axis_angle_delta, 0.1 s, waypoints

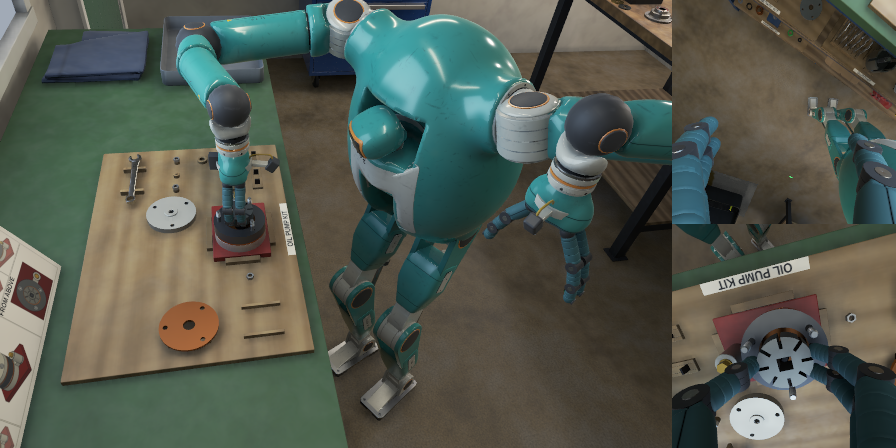R 425 -104 99, -1 2 -100, 64 77 1, 47, tips 0 -32 145, 12 32 146, -12 32 146. L 233 399 265, 1 0 -100, 0 -100 0, 126, tips 0 75 145, 12 -74 147, -12 -74 147. Base. Camera 825 577 822, -51 -51 -69, -75 65 7

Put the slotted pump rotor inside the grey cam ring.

right position: 0.0 0.0 -0.7; rotation: -0.98 0.02 0.20 0.5; gripper: 3.2; thumb: 0.0 3.1 -1.1; index: 0.0 -2.4 -0.7; middle: 0.0 -2.4 -0.7
left position: 0.1 0.0 -0.1; rotation: -0.30 0.95 0.10 0.6
base: 0.1 0.0 0.0
